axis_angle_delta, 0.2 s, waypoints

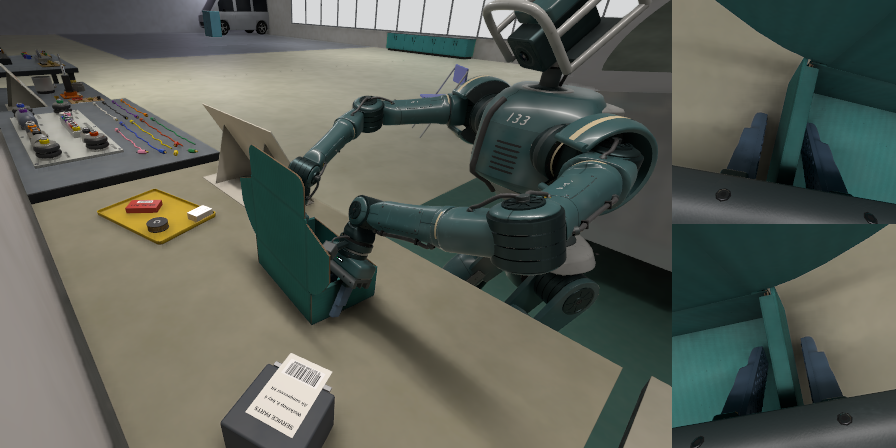R 634 -21 30, 38 18 -91, 45 -89 2, 32. L 523 195 30, 37 20 -91, 46 -89 -1, 32. Base. Camera 610 747 554, -14 -85 -51, -99 15 3

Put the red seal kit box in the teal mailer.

right position: -0.2 -0.2 0.5; rotation: -0.05 0.67 -0.74 0.4
left position: -0.2 -0.1 0.5; rotation: -0.07 1.00 0.02 0.3
